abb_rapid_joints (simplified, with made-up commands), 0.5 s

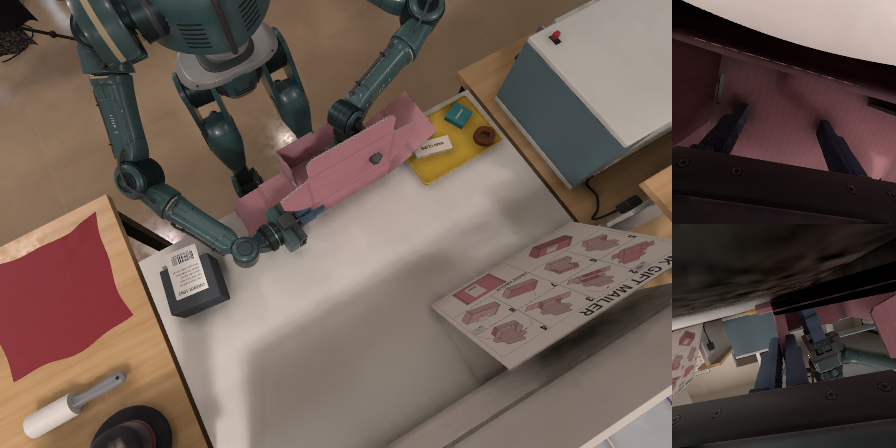R joints 48 22 -58 60 132 -67 86, 508 5 908, -14 97 -20, -99 -14 2, 6. L joints 72 39 -90 106 65 -81 74, 450 138 876, 15 1 -99, 8 -100 0, 79. Torso joints 421. Base. Camera 845 -88 1826, -29 11 -95, 48 87 -4
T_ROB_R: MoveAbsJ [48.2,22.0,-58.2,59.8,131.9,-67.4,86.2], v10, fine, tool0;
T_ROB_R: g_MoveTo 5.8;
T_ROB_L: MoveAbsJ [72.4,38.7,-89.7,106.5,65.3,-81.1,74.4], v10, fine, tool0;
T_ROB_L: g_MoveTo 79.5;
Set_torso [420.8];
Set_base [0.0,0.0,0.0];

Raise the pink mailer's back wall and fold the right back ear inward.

T_ROB_R: MoveAbsJ [48.2,21.6,-58.3,59.1,131.8,-67.6,85.7], v10, fine, tool0;
T_ROB_R: g_MoveTo 0.0;
T_ROB_L: MoveAbsJ [74.7,42.7,-86.5,112.2,67.4,-81.6,73.6], v80, fine, tool0;
T_ROB_L: g_MoveTo 79.9;
Set_base [0.1,0.0,0.0];
